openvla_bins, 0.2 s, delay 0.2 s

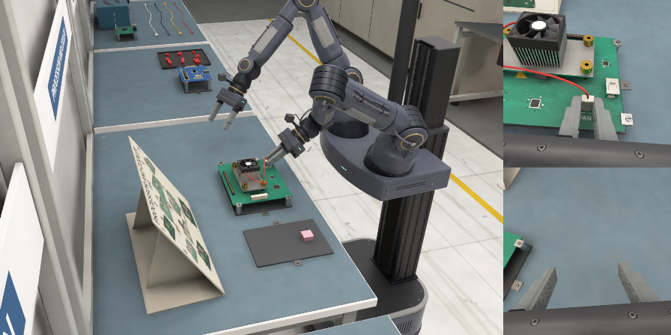R -121 -166 1801, -50 86 5, -63 -41 67, 78. L 60 -24 1680, -77 62 13, -26 -50 82, 15. Base. Camera 908, 0 -86 -52

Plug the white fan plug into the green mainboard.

128 128 128 128 128 128 180 127 129 128 128 128 128 1 128 128 128
